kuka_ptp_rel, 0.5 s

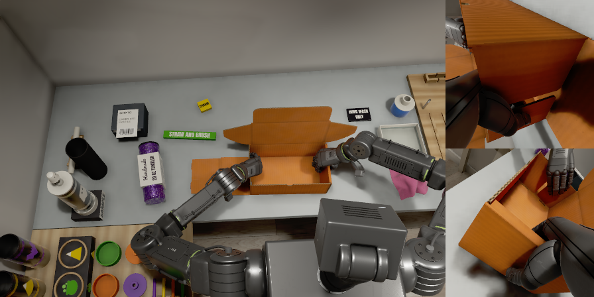R joints 60 48 -86 99 89 -48 -41, 454 -123 830, 0 -6 -100, 11 99 -6, 16, tips 12 24 104, 18 52 105, 4 53 105, -11 54 102, -23 52 92. L joints 26 49 -57 111 35 -32 -46, 494 129 832, 70 7 -71, -3 100 7, 0, tips 12 -32 103, 17 -41 105, 3 -42 103, -11 -42 101, -23 -41 91. Torso joints 752. Base. Camera -39 188 2113, 42 3 -91, -4 -100 -5

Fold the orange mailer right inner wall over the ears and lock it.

R: PTP_REL {A1 -3.08, A2 2.38, A3 2.97, A4 -0.58, A5 7.09, A6 2.72, A7 -8.37}
R: GRIP(0.0)
R: SET_thumb({thumb_x 3.3, thumb_y 33.1, thumb_z -13.3})
R: SET_index({index_x -1.0, index_y -17.8, index_z -6.9})
R: SET_middle({middle_x 0.0, middle_y -6.2, middle_z -3.1})
R: SET_ring({ring_x 0.7, ring_y -6.3, ring_z -1.6})
R: SET_little({little_x -0.3, little_y -1.4, little_z -0.2})
